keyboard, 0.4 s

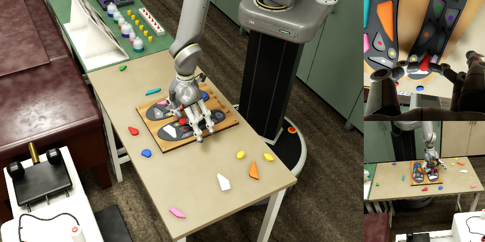R 2 935 907, -2 100 -9, 70 -5 -72, 19, tips 0 -23 158, 30 105 171, 0 20 160, -30 106 171. Base. Camera 986, 0 72 69, 100 1 0

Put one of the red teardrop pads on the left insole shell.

> d2 f15 s1 q2 x15
